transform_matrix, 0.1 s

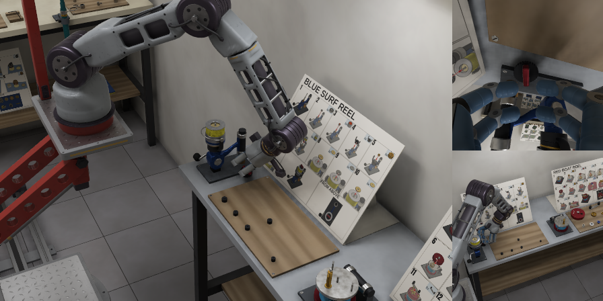R 621 -287 42, -11 65 -75, -95 -29 -11, 19, tips 18 -18 130, 18 18 131, -18 18 131, -18 -18 131. Base. Camera -119 -1538 1105, 39 72 -58, 88 -47 1
matrix: 0.287 -0.951 -0.111 0.621 -0.702 -0.288 0.652 -0.287 -0.652 -0.110 -0.750 0.042; gripper: 0.019; thumb: 0.018 -0.018 0.130; index: 0.018 0.018 0.131; middle: -0.018 0.018 0.131; ring: -0.018 -0.018 0.131
base: 0.000 0.000 0.000

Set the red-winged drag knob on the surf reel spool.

matrix: 0.278 -0.955 -0.102 0.621 -0.705 -0.275 0.653 -0.283 -0.652 -0.110 -0.750 0.036; gripper: 0.020
